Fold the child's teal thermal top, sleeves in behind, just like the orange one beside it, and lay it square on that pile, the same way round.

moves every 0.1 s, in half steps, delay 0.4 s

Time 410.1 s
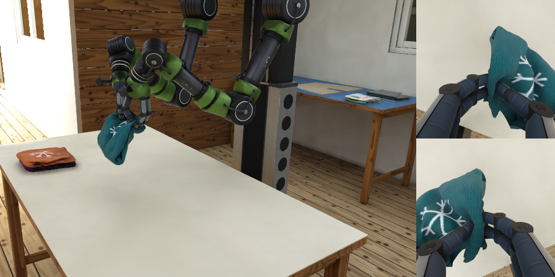C517 R429582578500600500485500599003t500481644i512502646m488501646e471576650 L447582550500600500412500548002t500519643i512500645m488499645e528572575

hold
R504498502 L502498502
hold
hold
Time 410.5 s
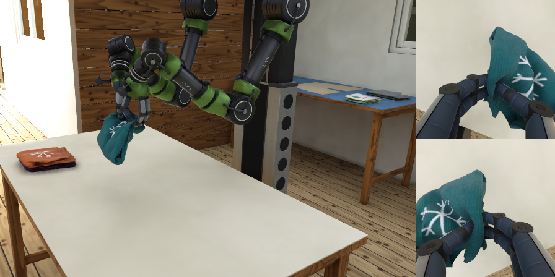C517 R428582578499600500486500599003t500481644i512502646m488501646e471576650 L447582550500600500412500548002t500519643i512500645m488499645e528572575

L504498502
hold
hold
hold
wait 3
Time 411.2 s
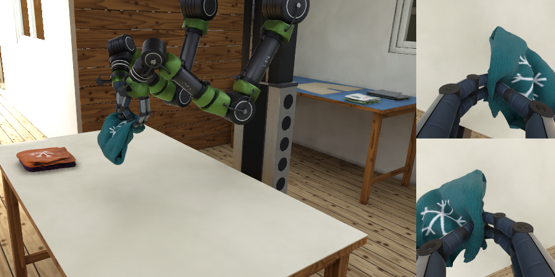C517 R429582578499600500486500599003t500481644i512502646m488501646e471576650 L447582550500600500412500548002t500519643i512500645m488499645e528572575

hold
B500498500
B500491500
B499481500
B499471501
R495498510500500498500 B499461501
B499453500
B498447500
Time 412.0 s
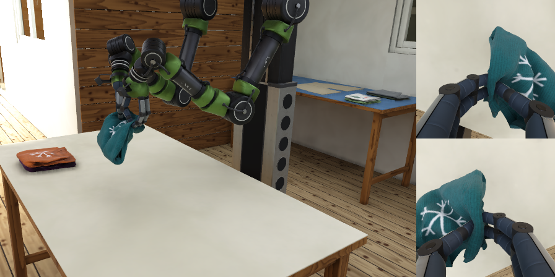C517 R428582579499600500486500599003t500481644i512502646m488501646e470576651 L446582551500600500412500548002t500519643i512500645m488499645e527572576

B498442501
B498438501
B498435501
B497435501
